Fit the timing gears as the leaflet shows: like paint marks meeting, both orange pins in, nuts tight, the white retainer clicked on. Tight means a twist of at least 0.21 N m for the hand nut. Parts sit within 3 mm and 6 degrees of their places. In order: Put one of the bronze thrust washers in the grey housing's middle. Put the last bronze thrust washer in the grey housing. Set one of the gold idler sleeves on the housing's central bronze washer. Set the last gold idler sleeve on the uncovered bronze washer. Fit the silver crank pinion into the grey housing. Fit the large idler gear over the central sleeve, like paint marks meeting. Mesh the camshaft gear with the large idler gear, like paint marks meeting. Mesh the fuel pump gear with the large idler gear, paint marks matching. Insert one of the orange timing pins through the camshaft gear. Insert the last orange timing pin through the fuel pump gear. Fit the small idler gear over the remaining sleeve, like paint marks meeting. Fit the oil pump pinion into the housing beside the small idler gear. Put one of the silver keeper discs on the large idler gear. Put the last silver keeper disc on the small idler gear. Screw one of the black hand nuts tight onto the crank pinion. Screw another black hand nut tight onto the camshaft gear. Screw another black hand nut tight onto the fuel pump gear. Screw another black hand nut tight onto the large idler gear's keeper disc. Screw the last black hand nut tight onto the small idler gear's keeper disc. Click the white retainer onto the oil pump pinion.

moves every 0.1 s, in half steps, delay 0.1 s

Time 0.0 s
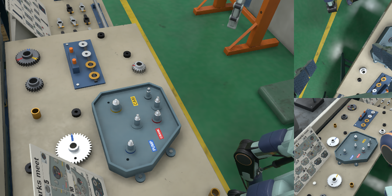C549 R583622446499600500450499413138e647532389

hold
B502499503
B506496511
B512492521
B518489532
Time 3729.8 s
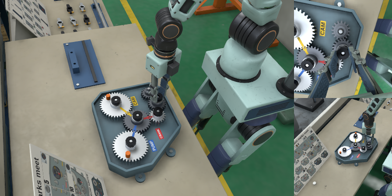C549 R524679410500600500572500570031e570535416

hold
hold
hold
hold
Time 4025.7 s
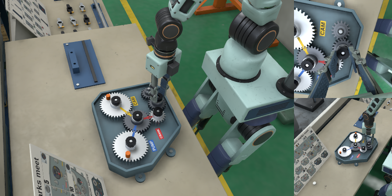C549 R524679410500600500572500570032e570535416

hold
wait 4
R500500500500500500514
R500500500500500500509
hold
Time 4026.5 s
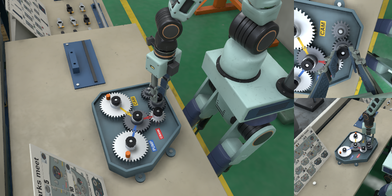C549 R524679410500600500572500570033e570535416

hold
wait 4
R500500500500500500478
hold
hold
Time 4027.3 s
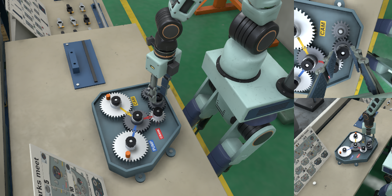C549 R524679410500600500572500570039e570535416

hold
hold
hold
hold
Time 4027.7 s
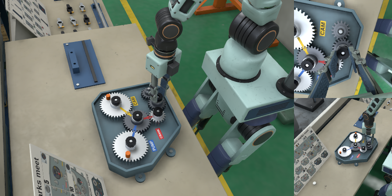C549 R524679410500600500572500570031e570535416

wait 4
R500500500500500500514
R500500500500500500509
hold
hold
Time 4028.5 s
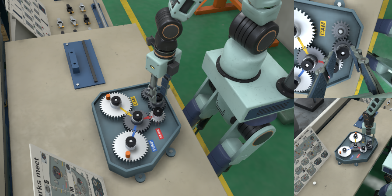C549 R524679410500600500572500570040e570535416

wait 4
R500500500500500500478
hold
hold
hold
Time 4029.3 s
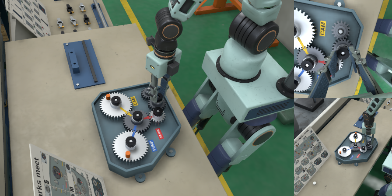C549 R524679410500600500572500570032e570535416

hold
hold
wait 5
R500500500500500500514
R500500500500500500509
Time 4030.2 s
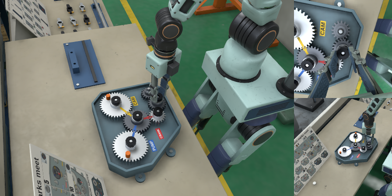C549 R524679410500600500572500570031e570535416

hold
hold
hold
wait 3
R500500500500500500478
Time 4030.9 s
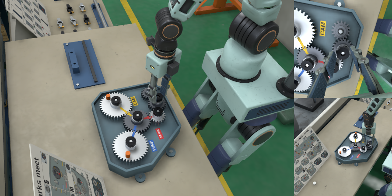C549 R524679410500600500572500570040e570535416

hold
hold
hold
hold
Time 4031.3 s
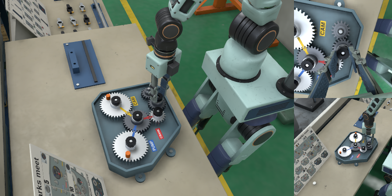C549 R524679410500600500572500570032e570535416

hold
hold
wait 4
R500500500500500500515
R500500500500500500509
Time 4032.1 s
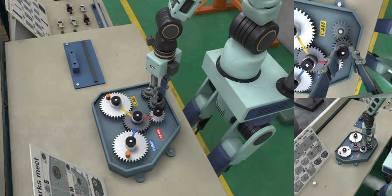C549 R524679410500600500572500570031e570535416

hold
hold
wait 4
R500500500500500500478
hold
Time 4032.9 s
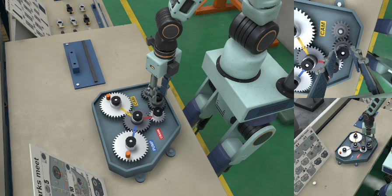C549 R524679410500600500572500570040e570535416

hold
hold
hold
hold
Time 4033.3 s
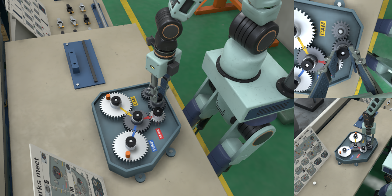C549 R524679410500600500572500570032e570535416

hold
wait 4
R500500500500500500514
R500500500500500500509
hold
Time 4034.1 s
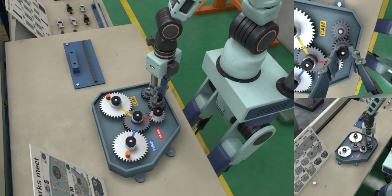C549 R524679410500600500572500570032e570535416

hold
hold
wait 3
R500500500500500500478
hold
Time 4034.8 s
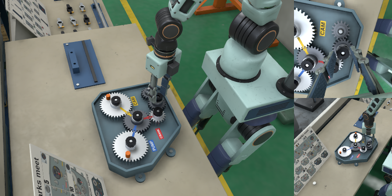C549 R524679410500600500572500570040e570535416

hold
hold
hold
hold
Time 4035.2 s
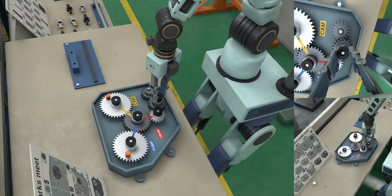C549 R524679410500600500572500570031e570535416

hold
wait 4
R500500500500500500515
R500500500500500500509
hold
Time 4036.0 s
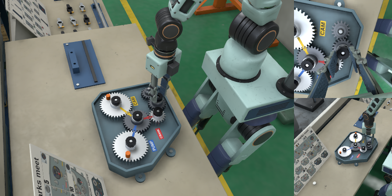C549 R524679410500600500572500570039e570535416

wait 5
R500500500500500500478
hold
hold
hold
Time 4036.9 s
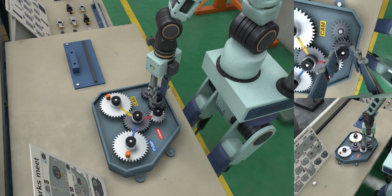C549 R524679410500600500572500570035e570535416

hold
hold
hold
hold
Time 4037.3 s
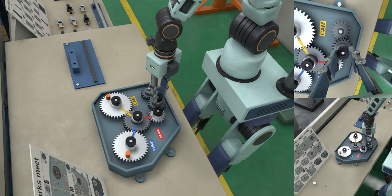C549 R524679410500600500572500570031e570535416

hold
hold
hold
R500500500500500500514
R500500500500500500509
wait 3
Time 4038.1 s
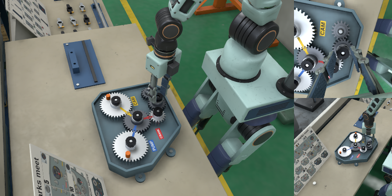C549 R524679410500600500572500570040e570535416

hold
hold
hold
R500500500500500500478
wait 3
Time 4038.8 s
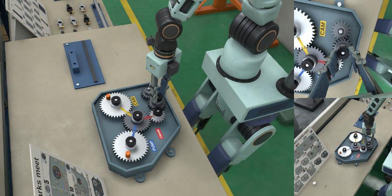C549 R524679410500600500572500570032e570535416

hold
hold
hold
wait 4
R500500500500500500515
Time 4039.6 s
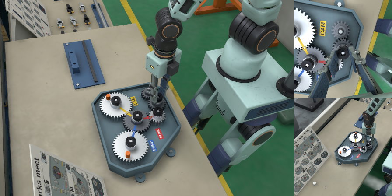C549 R524679410500600500572500570031e570535416

R500500500500500500509
hold
hold
hold
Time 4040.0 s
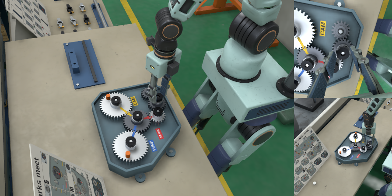C549 R524679410500600500572500570040e570535416

hold
hold
hold
R500500500500500500478
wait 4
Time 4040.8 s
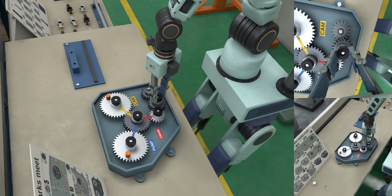C549 R524679410500600500572500570032e570535416

hold
hold
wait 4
R500500500500500500514
R500500500500500500509
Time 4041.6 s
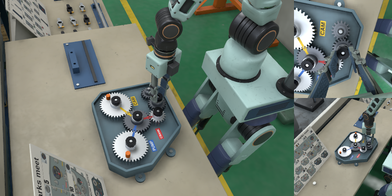C549 R524679410500600500572500570031e570535416

hold
hold
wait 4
R500500500500500500478
hold
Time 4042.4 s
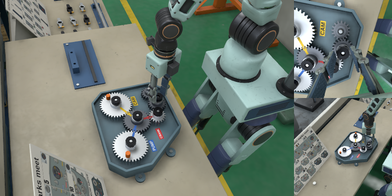C549 R524679410500600500572500570040e570535416

hold
hold
hold
hold
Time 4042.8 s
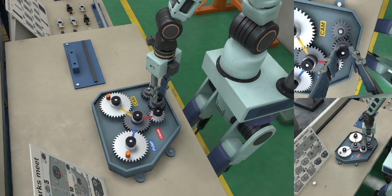C549 R524679410500600500572500570032e570535416

hold
hold
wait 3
R500500500500500500515
R500500500500500500509
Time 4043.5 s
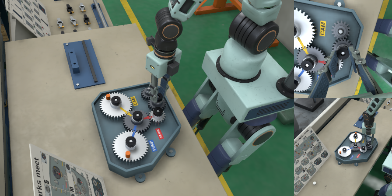C549 R524679410500600500572500570031e570535416

hold
hold
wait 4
R500500500500500500478
hold
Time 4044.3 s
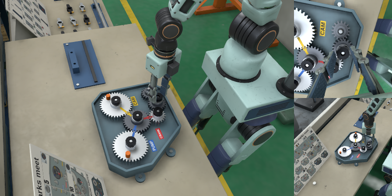C549 R524679410500600500572500570040e570535416

hold
hold
hold
hold
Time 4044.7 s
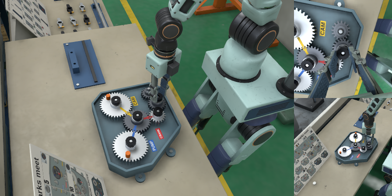C549 R524679410500600500572500570032e570535416

hold
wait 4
R500500500500500500515
R500500500500500500509
hold
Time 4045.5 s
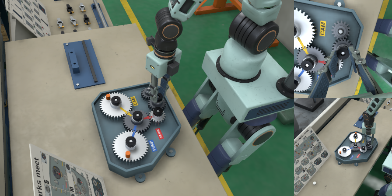C549 R524679410500600500572500570034e570535416

hold
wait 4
R500500500500500500478
hold
hold
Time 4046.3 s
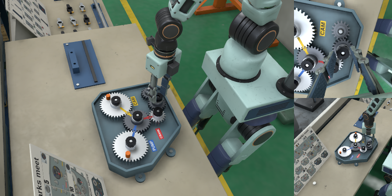C549 R524679410500600500572500570038e570535416

hold
hold
hold
hold
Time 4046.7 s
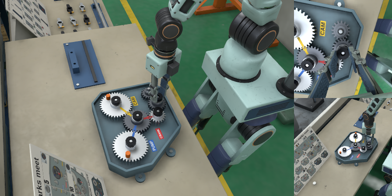C549 R524679410500600500572500570031e570535416

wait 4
R500500500500500500515
R500500500500500500509
hold
hold
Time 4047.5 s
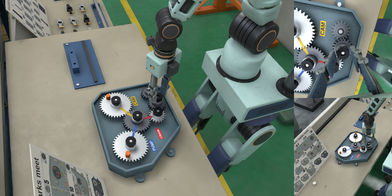C549 R524679410500600500572500570041e570535416

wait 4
R500500500500500500478
hold
hold
hold
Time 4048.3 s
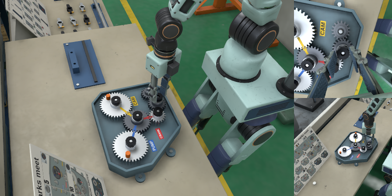C549 R524679410500600500572500570033e570535416

hold
hold
hold
hold
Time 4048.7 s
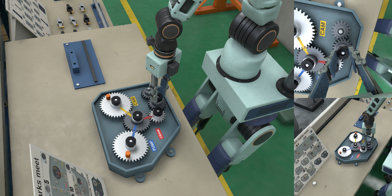C549 R524679410500600500572500570031e570535416

hold
hold
hold
R500500500500500500515
R500500500500500500509
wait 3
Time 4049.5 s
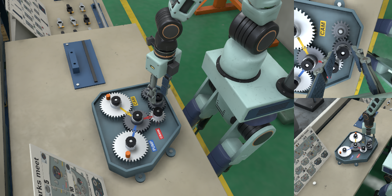C549 R524679410500600500572500570046e570535416

hold
hold
hold
hold
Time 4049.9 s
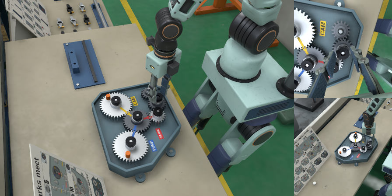C549 R524679410500600500572500570040e570535416

hold
hold
hold
R500500500500500500478
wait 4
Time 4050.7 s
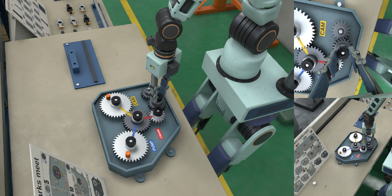C549 R524679410500600500572500570032e570535416

hold
hold
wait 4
R500500500500500500515
R500500500500500500509
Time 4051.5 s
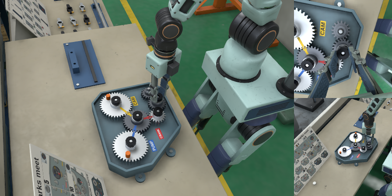C549 R524679410500600500572500570031e570535416

hold
hold
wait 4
R500500500500500500478
hold
